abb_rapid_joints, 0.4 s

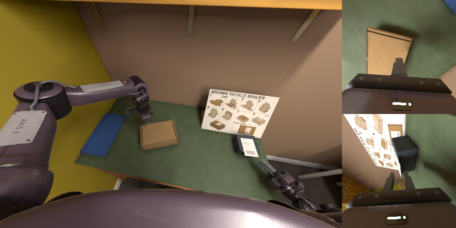R joints -9 64 -76 52 82 32 14, 323 -496 88, 90 39 -17, -20 2 -98, 26. L joints 86 30 -106 79 -71 0 71, 533 165 152, 0 0 -100, 93 37 0, 0. Torso joints 904. Base. Head 2 52. Camera 130 0 758, 61 2 -79, 4 -100 0
T_ROB_R: MoveAbsJ [-9.2,63.6,-76.0,51.6,82.3,31.7,14.1], vmax, fine, tool0;
T_ROB_R: g_MoveTo 26.2;
T_ROB_L: MoveAbsJ [85.8,30.1,-106.5,78.7,-70.9,0.0,70.9], vmax, fine, tool0;
T_ROB_L: g_MoveTo 0.0;
Set_torso [904.2];
Set_base [0.0,0.0,0.0];
Set_head [2.0,51.9];

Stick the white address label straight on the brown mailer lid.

T_ROB_R: MoveAbsJ [-7.9,63.6,-70.5,56.3,73.2,34.1,7.7], vmax, fine, tool0;
T_ROB_L: MoveAbsJ [85.8,30.1,-106.5,78.8,-70.9,-0.1,71.0], vmax, fine, tool0;
T_ROB_L: g_MoveTo 0.2;
Set_head [2.1,51.9];
